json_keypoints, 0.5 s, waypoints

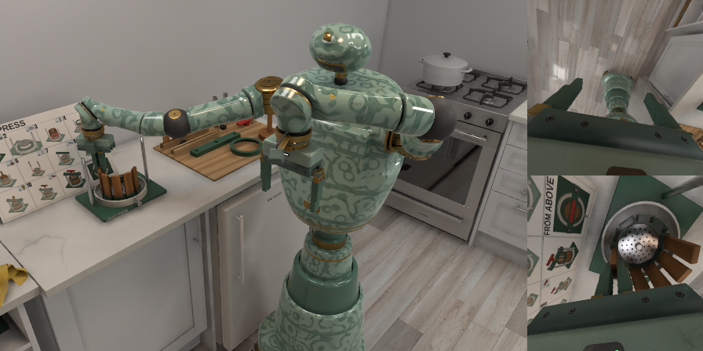R 441 -663 116, 0 0 -100, -51 86 0, 9. L 504 145 379, 0 0 -100, 0 -100 0, 110. Base. Camera 1154 562 894, -68 -51 -52, -61 79 2
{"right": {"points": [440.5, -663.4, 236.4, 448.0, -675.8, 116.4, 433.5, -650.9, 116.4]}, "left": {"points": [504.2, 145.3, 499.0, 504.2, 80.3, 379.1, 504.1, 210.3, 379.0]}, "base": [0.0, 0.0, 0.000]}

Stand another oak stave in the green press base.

{"right": {"points": [440.1, -664.3, 234.8, 454.3, -687.7, 114.8, 426.6, -640.6, 114.8]}, "left": {"points": [504.7, 144.6, 498.9, 504.7, 79.6, 378.9, 504.6, 209.6, 378.9]}, "base": [0.2, 0.1, 0.000]}
